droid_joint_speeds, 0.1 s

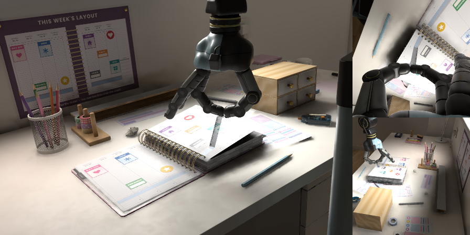R joints 34 74 -4 137 -13 -35 -45, 300 -181 96, 7 2 -100, 93 35 7, 0, tips 0 -14 158, 30 110 168, 0 6 159, -30 111 168. Torso joints 802. Base. Camera -101 385 361, 65 -68 -36, -74 -66 -9

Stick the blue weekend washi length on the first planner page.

[0.00, 0.00, 0.00, 0.00, 0.00, 0.00, 0.00, 1.00, 0.000, 0.000, 0.000, 0.000, 0.000, 0.000, 0.000, 0.000, 0.000, 0.000, 0.000, 0.000, 0.000, 0.000, 0.000, 0.00]
